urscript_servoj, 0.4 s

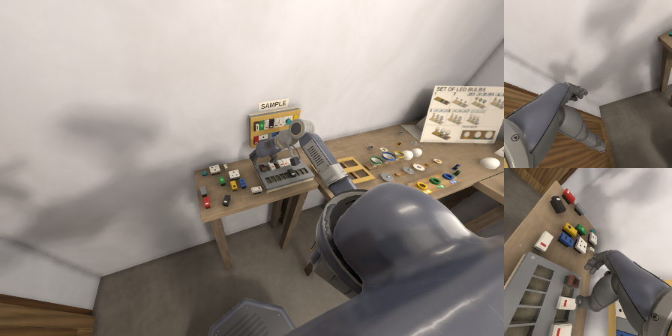R joints 73 55 -59 83 75 -77 -71, 525 -402 84, 32 -20 -93, 53 85 0, 56, tips 15 11 124, 24 83 125, 6 82 126, -10 41 65, -22 39 59. L joints 83 93 -46 114 92 -97 32, 389 321 314, 0 0 -100, -100 0 0, 96, tips 15 12 123, 21 -106 124, 4 -106 125, -13 -107 122, -28 -104 102. Torso joints 523. Base. Head -35 45. Camera 100 -46 587, 59 -40 -70, -57 -82 0
servoj([1.2699, 0.9629, -1.0252, 1.4530, 1.3009, -1.3462, -1.2415]) # right
rq_move(107) # right
set_thumb([0.015, 0.011, 0.124]) # right
set_index([0.024, 0.083, 0.125]) # right
set_middle([0.006, 0.082, 0.126]) # right
set_ring([-0.010, 0.041, 0.065]) # right
set_little([-0.022, 0.039, 0.059]) # right
servoj([1.4482, 1.6273, -0.8054, 1.9909, 1.5974, -1.6970, 0.5528]) # left
rq_move(0) # left
set_thumb([0.015, 0.012, 0.123]) # left
set_index([0.021, -0.106, 0.124]) # left
set_middle([0.004, -0.106, 0.125]) # left
set_ring([-0.013, -0.107, 0.122]) # left
set_little([-0.028, -0.104, 0.102]) # left
set_torso([0.523])
set_base([0.000, 0.000, 0.0000])
set_head([-0.6038, 0.7780])

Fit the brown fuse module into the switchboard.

servoj([1.2511, 0.9640, -1.0451, 1.5489, 1.0721, -1.3172, -0.6764]) # right
set_index([0.024, 0.082, 0.125]) # right
set_ring([-0.010, 0.040, 0.065]) # right
set_little([-0.021, 0.039, 0.059]) # right
servoj([1.4471, 1.6302, -0.8033, 1.9882, 1.5994, -1.6985, 0.5528]) # left
set_torso([0.522])
